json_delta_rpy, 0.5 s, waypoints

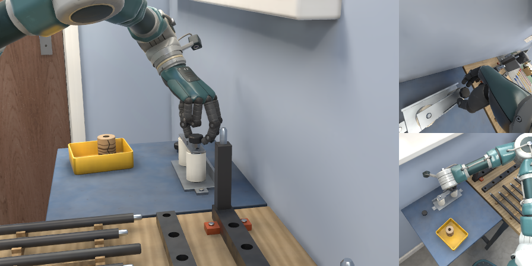R 506 -310 904, 0 0 -100, 26 -97 0, 38, tips 15 20 124, 24 73 125, 6 73 125, -10 40 62, -22 39 56. Base. Camera -19 -1125 1197, 52 80 -29, 84 -54 0

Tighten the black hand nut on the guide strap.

{"arm": {"position": {"x": -24.2, "y": 15.4, "z": -0.7}, "rotation": {"roll": 0.3, "pitch": 0.7, "yaw": 6.2}, "grip": 0.40, "thumb": {"thumb_x": 0.0, "thumb_y": 0.1, "thumb_z": 0.0}, "index": {"index_x": 0.0, "index_y": 0.1, "index_z": 0.0}, "middle": {"middle_x": 0.0, "middle_y": 0.8, "middle_z": 0.2}, "ring": {"ring_x": 0.0, "ring_y": -1.0, "ring_z": 3.8}, "little": {"little_x": 0.6, "little_y": -0.2, "little_z": 2.7}}, "base": {"forward": 0.1, "left": 0.0, "turn_left": 0.1}}
